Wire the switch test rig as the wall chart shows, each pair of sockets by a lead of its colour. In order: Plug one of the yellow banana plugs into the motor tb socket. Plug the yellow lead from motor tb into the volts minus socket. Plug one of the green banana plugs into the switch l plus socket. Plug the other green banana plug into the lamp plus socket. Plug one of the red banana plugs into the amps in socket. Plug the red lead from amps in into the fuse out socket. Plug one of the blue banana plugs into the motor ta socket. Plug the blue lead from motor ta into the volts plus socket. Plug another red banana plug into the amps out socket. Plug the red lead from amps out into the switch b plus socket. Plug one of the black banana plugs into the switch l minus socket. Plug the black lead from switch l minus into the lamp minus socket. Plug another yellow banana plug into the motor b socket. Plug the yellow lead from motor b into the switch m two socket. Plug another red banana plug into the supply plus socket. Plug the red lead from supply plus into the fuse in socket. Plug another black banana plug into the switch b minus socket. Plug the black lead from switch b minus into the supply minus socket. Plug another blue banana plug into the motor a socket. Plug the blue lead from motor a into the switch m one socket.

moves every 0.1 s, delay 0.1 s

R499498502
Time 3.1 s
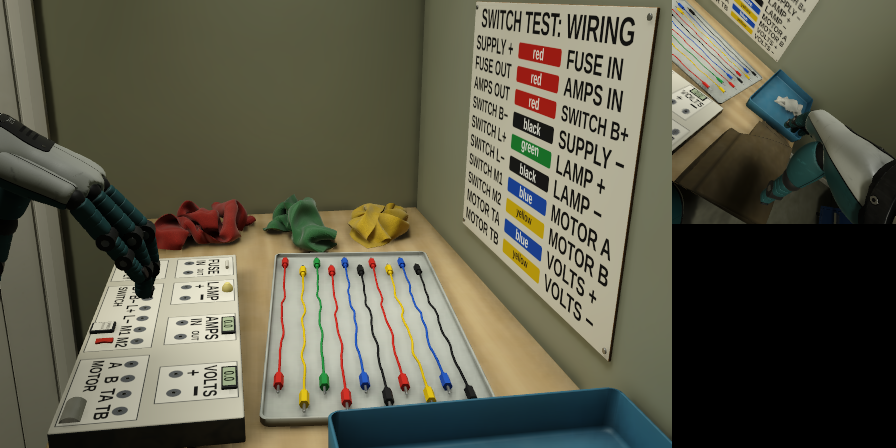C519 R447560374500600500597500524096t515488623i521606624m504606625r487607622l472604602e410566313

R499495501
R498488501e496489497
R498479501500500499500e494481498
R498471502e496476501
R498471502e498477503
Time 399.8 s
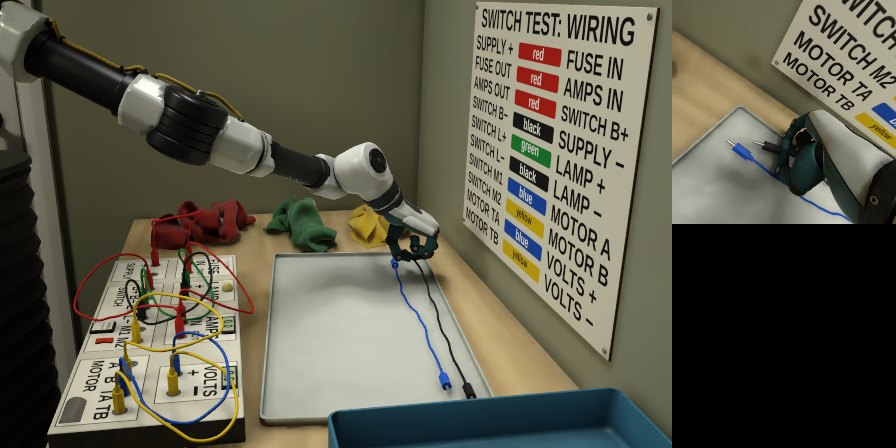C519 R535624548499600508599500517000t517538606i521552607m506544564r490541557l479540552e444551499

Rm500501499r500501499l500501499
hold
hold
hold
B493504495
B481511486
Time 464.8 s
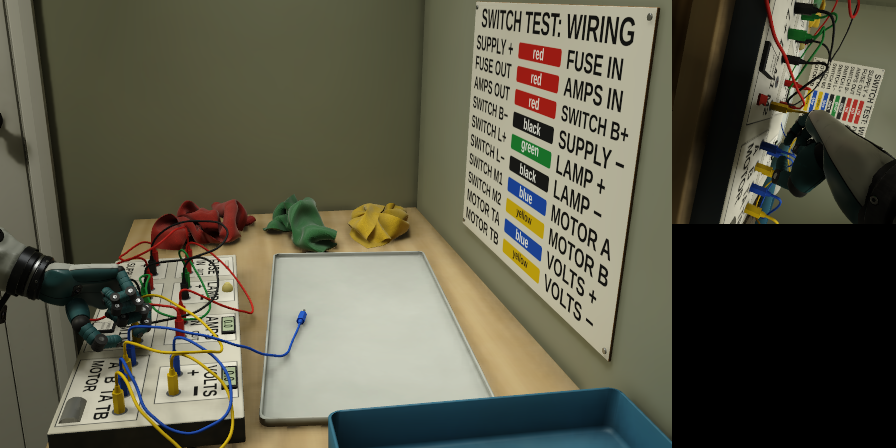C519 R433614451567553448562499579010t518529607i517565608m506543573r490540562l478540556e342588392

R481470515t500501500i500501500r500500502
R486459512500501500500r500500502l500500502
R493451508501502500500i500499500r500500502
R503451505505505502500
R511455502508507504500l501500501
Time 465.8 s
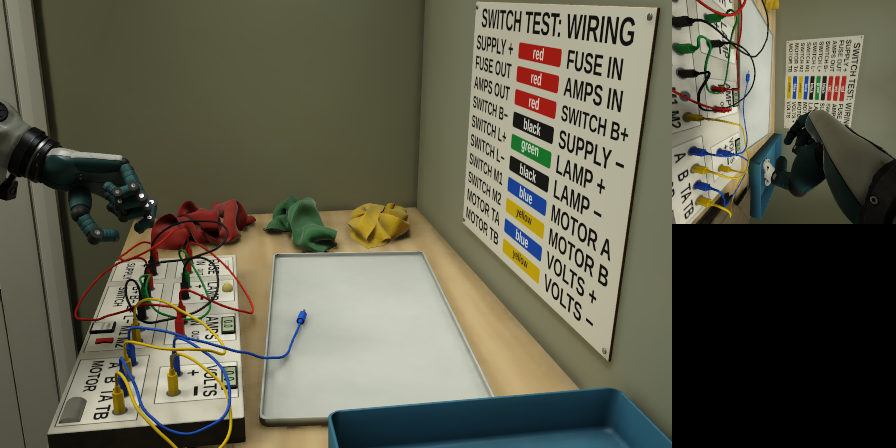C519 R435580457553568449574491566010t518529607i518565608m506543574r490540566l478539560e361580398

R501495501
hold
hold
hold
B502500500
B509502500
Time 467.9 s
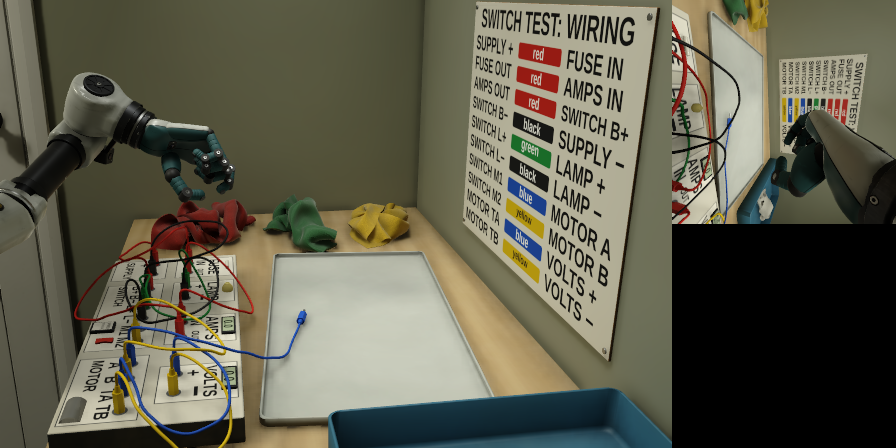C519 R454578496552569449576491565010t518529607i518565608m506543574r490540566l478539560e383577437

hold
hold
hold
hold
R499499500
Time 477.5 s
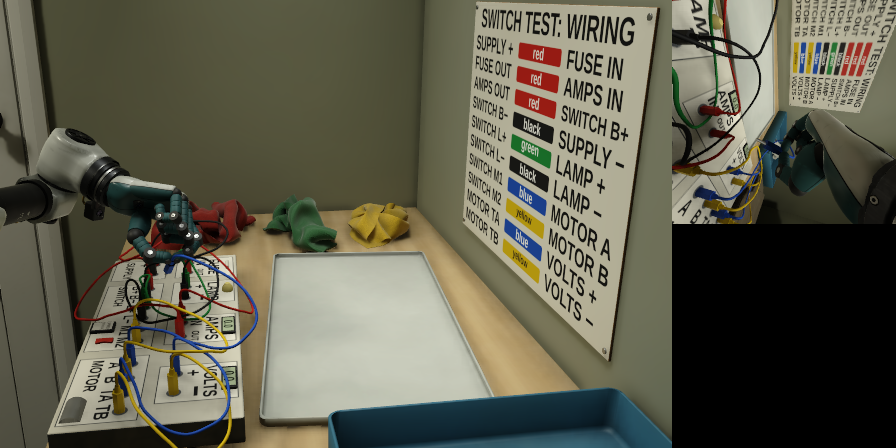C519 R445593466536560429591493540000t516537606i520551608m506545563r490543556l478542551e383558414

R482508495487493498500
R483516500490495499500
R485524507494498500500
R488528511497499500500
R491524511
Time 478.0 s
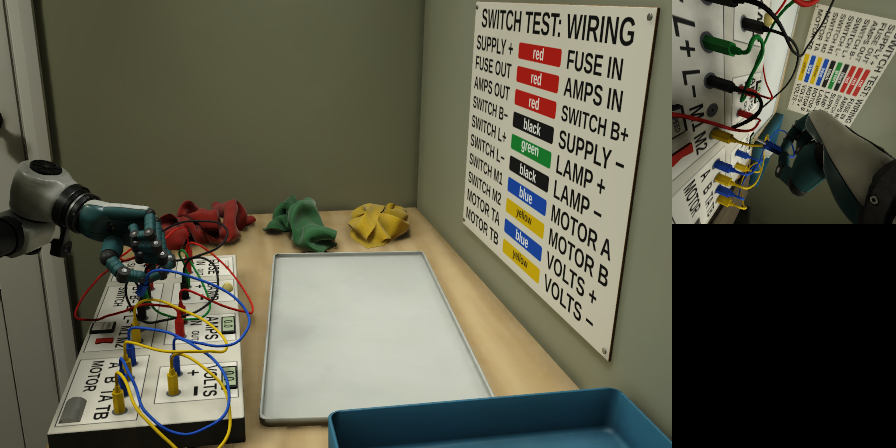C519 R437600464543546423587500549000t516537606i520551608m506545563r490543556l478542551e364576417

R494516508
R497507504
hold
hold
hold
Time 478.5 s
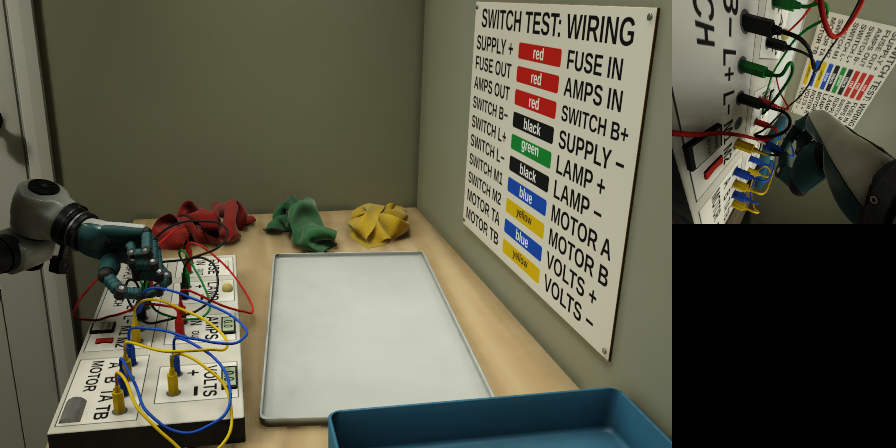C519 R435606467544546423587500549000t516537606i520551608m506545563r490543556l478542551e354585423

hold
hold
R500499503
hold
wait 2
R497499502498500498500
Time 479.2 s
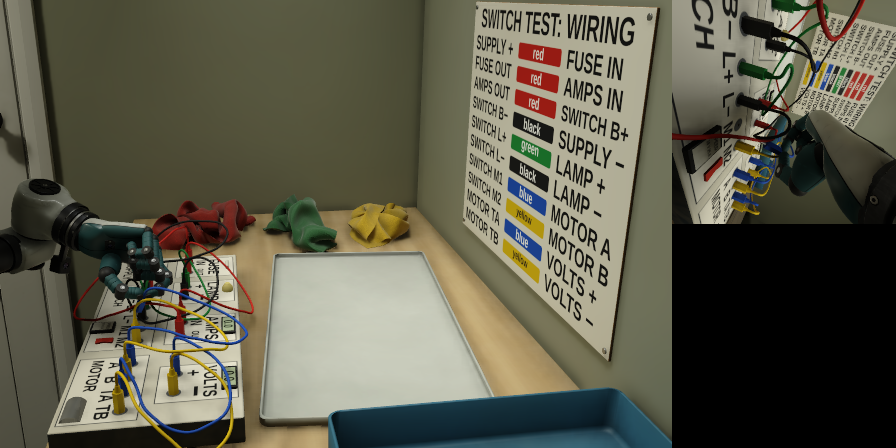C519 R435606467544546423587500549000t516537606i520551608m506545563r490543556l478542551e354586424

R495499504496500497500
R492498506492500496500
R491498508490500495500
R492498507492500496500
R494498505494500497500
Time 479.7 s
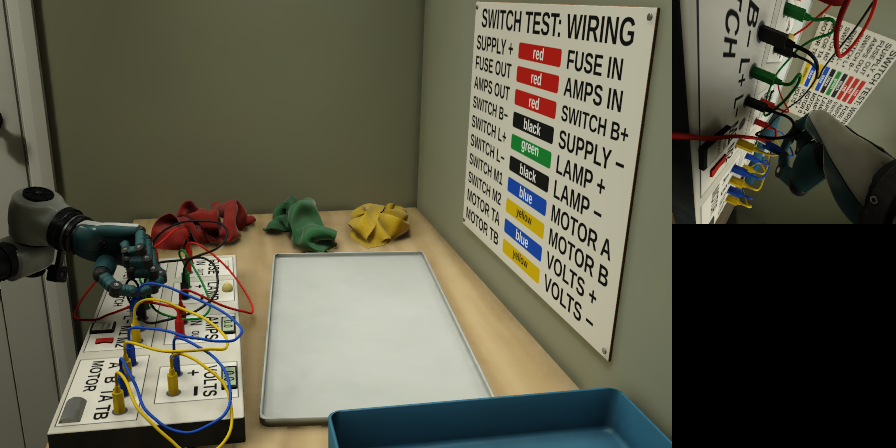C519 R432606469546535418587500549000t516537606i520551608m506545563r490543556l478542551e348591430

hold
R498499502
hold
hold
hold
hold
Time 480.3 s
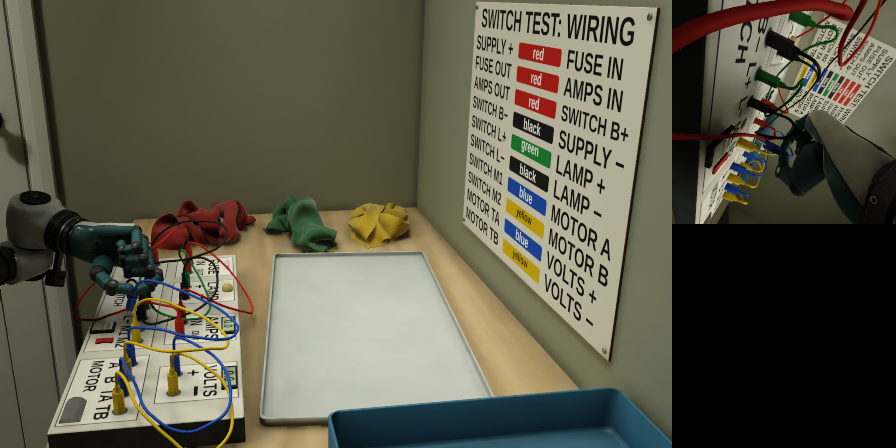C519 R431606470547531417587500549000t516537606i520551608m506545563r490543556l478542551e345593432

hold
hold
hold
R501503499
R502508497
R501513497
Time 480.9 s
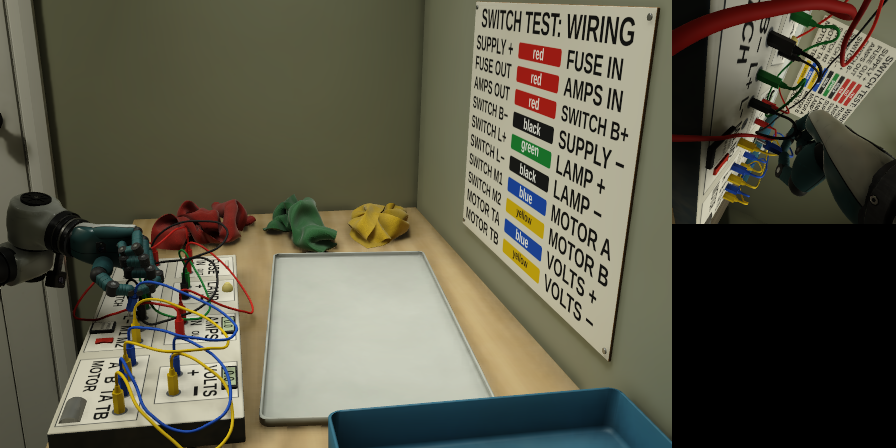C519 R431607470547531417587500549000t516537606i520551608m506545563r490543556l478542551e345592432

R500513500
R501510503
R504504505
R505501505
R506500505
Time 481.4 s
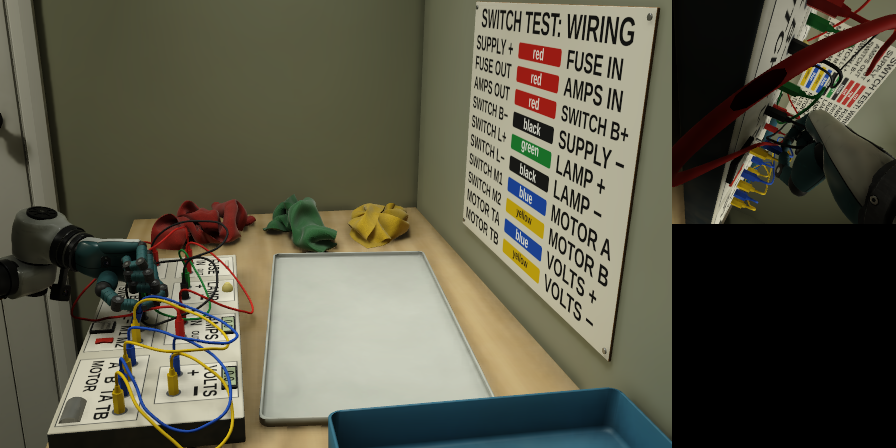C519 R432612470547531417587500549000t516537606i520551608m506545563r490543556l478542551e344593433

R505500504
R503500504
R501501503
R500502502501500500500
R498500502503500501500
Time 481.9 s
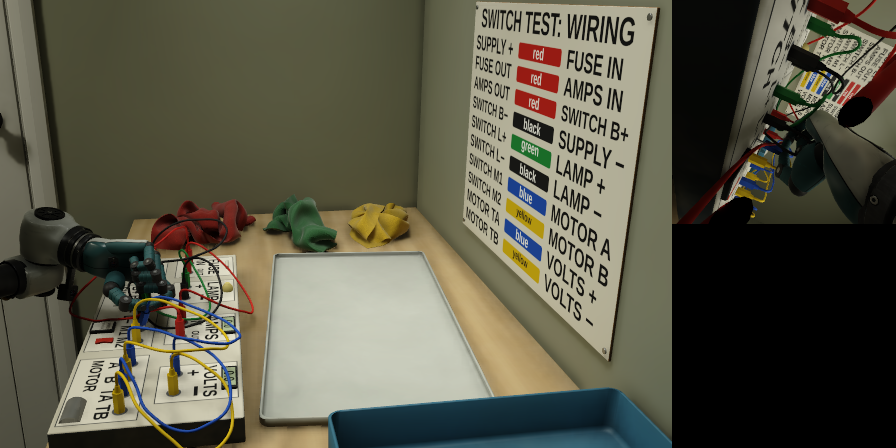C519 R434612472547531417587500549000t516537606i520551608m506545563r490543556l478542551e346594435

R495498504506500503500
R494497505507500504500
R493497506508500505500
R493497506507500505500
R493498506507500504500
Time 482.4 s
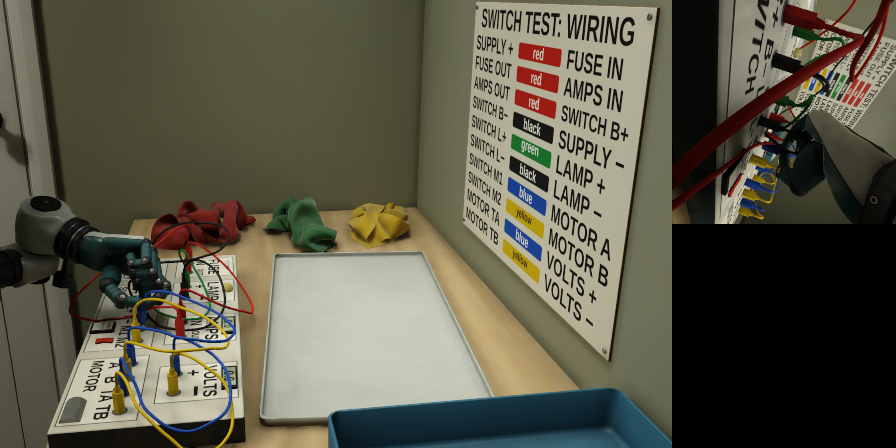C519 R432612473545542421587500549000t516537606i519551608m506545563r490543556l478542551e345593435

R493499505507500504500
R493500505508500504500
R495500504505500503500
hold
hold
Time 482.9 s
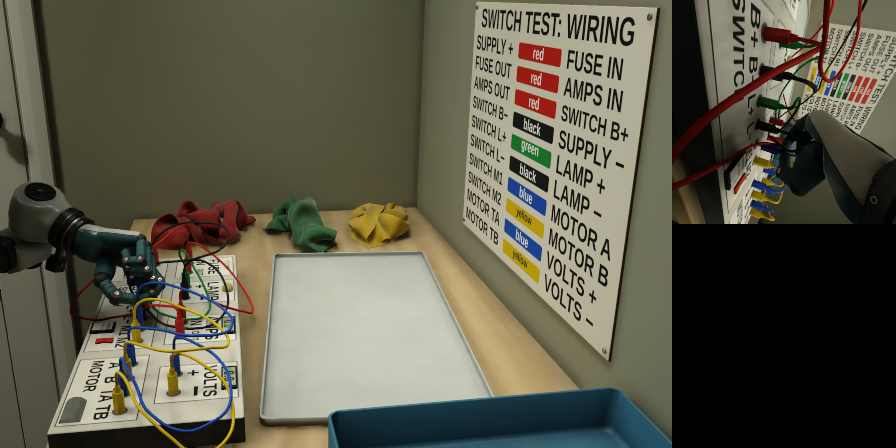C519 R430612475543553426587499550000t515537606i519552608m506545563r490543556l478542551e345593434

hold
R499503500t504515491i503485489
R498506499t504516491
R497509499
R498509499
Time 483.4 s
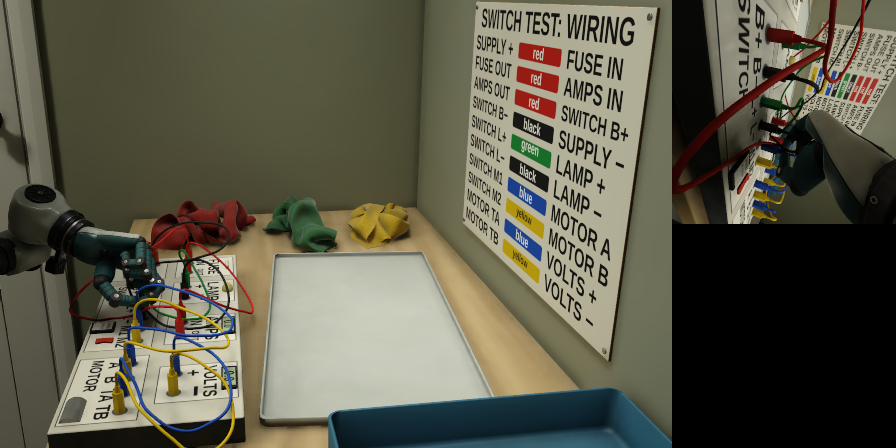C519 R429613475543553426587499550000t515538606i519552608m506545563r490543556l478542551e344593434

R498510499
R498511498
R498512498
R498513498
R498509499
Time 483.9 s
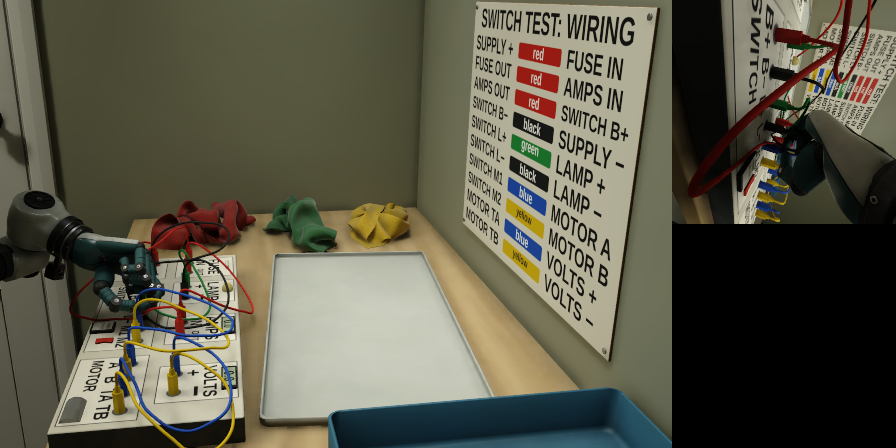C519 R429616475543552427587498550000t514539606i519553609m506545563r490543556l478542551e344593433

hold
hold
R500503499t505512493i503487490m500500501r500500501l500500501
R501499499500500500500t504501498i501499496m500499505r500499504
R501498499t502488501i498515499m500499510r500498508l501499504
R499497501t502484502i498517500m500500507r500499506l501498505
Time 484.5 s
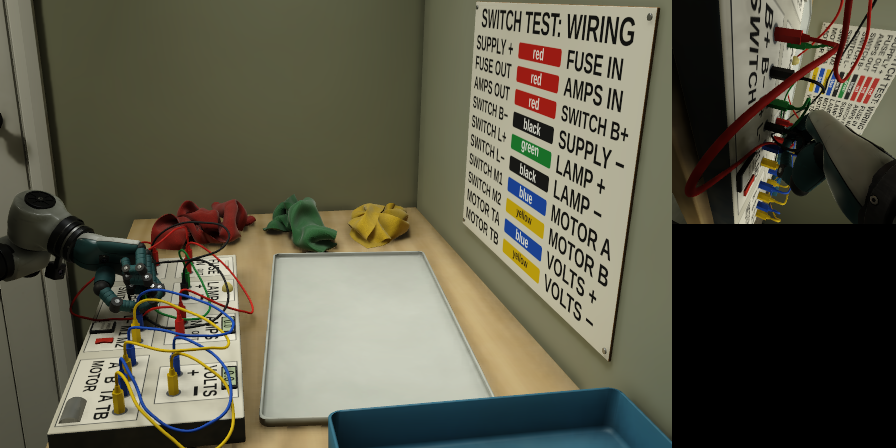C519 R430615475543553427587498550000t514538605i519553608m506544564r490542557l478542552e344593433

R496494506t501483502i497519501m500500504
R493489513t501491501i499509500m500500505r500500502
R489483519t500497500m500500505r500500502l500500502
R487477523m500501505
R486468524i500499500m500501501r500499501l500500502
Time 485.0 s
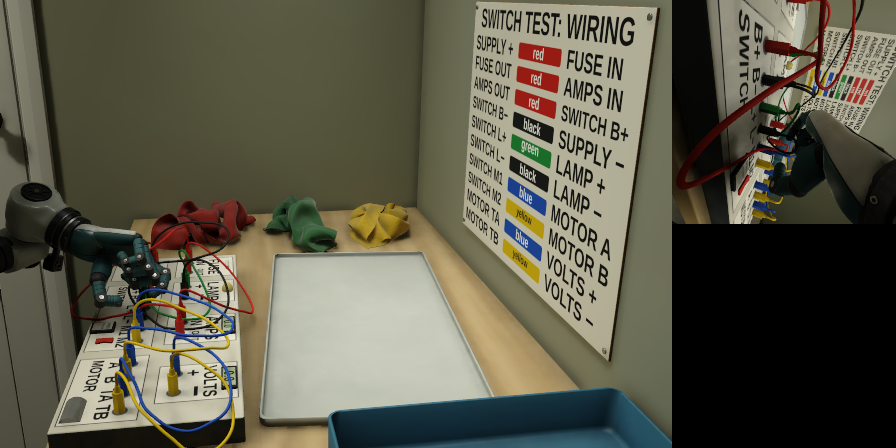C519 R427612479543553427587498550023t517521607i517573608m506543575r490541564l479540557e341595438

R487460523m500500498r500499501
R487456521
R489458519l500499501
R491467514
R494479509l501499501
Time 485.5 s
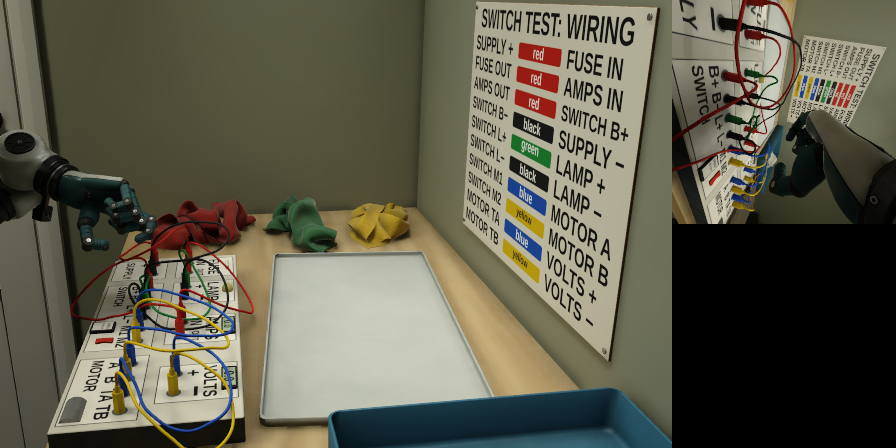C519 R421593489543553427587498550022t516521607i517572608m506544574r490540566l478540559e336600457

R497489505
hold
hold
hold
hold
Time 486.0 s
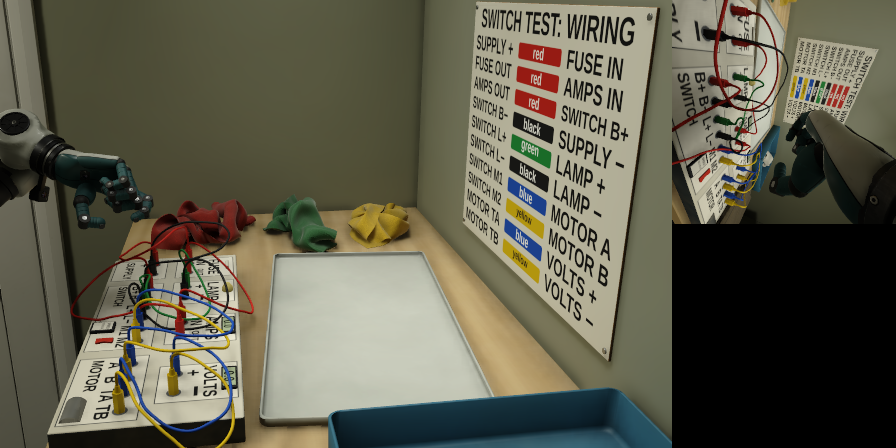C519 R420588492543553427587498550022t516521607i517572608m506544574r490540566l479539560e335601463

hold
hold
hold
hold
hold
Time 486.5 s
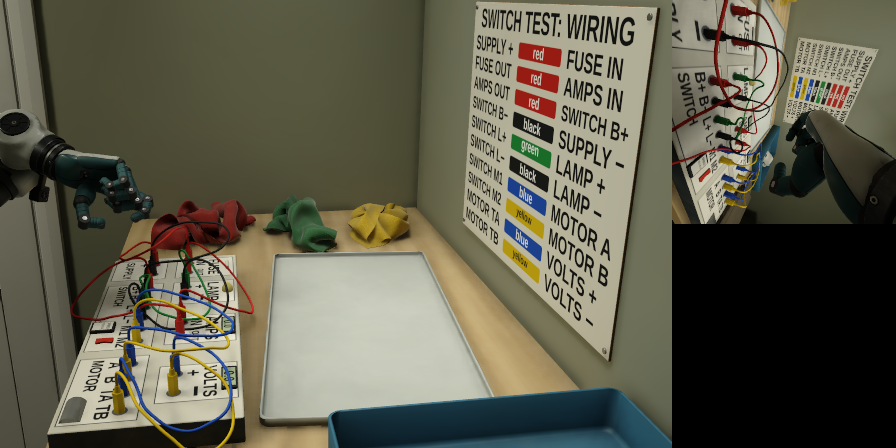C519 R420588492543553427587498550022t516521607i517572608m506544574r490540566l479539560e335601463

done
